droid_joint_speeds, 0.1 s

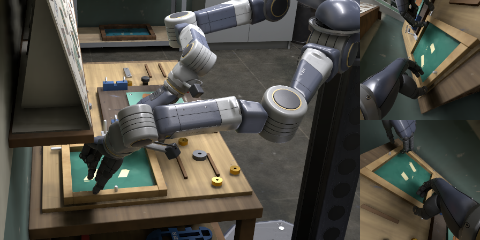R joints -17 79 -81 65 40 -88 81, 511 170 61, -1 0 -100, 100 -1 -1, 35, tips 14 22 124, 24 72 126, 6 71 125, -10 40 66, -22 39 59. L joints 41 80 -72 33 112 -78 -113, 663 337 60, 42 -1 -91, 1 100 -1, 34, tips 16 -22 124, 24 -71 125, 7 -72 126, -10 -41 66, -21 -39 60. Torso joints 506. Base. Camera 733 1335 727, -22 -86 -46, -97 22 5

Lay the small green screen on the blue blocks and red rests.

[-0.04, 0.00, 0.01, -0.06, 0.00, 0.02, -0.01, 0.64, 0.000, 0.000, 0.000, 0.000, 0.000, 0.000, 0.000, 0.000, 0.000, 0.000, 0.000, 0.000, 0.000, 0.000, 0.000, 0.00, 0.00, 0.00, -0.01, 0.00, 0.00, 0.00, 0.65, 0.000, 0.000, 0.000, 0.000, 0.000, 0.000, 0.000, 0.000, 0.000, 0.000, 0.000, 0.000, 0.000, 0.000, 0.000, 0.000, 0.000, 0.000, 0.00]
